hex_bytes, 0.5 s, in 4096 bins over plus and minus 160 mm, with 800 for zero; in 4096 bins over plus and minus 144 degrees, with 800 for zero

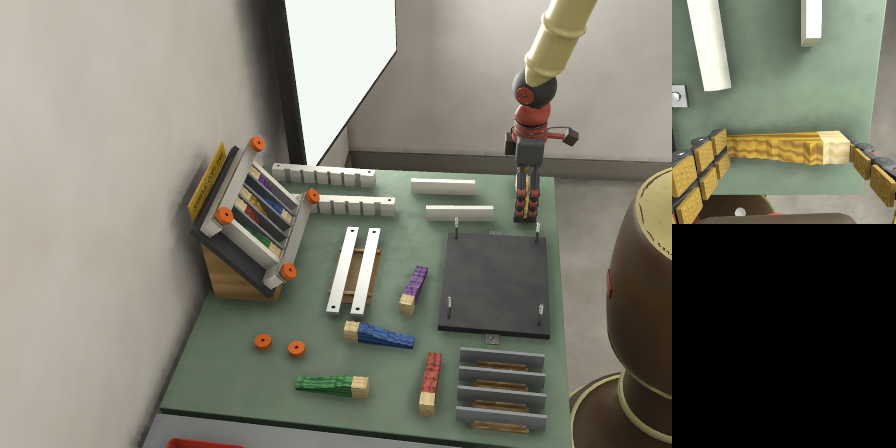R 317 1013 1221, 0 100 0, 14 0 99, 123. Base. Camera 1022, -6 65 76, 100 8 0

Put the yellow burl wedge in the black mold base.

8097D06708048007AD24E800800800
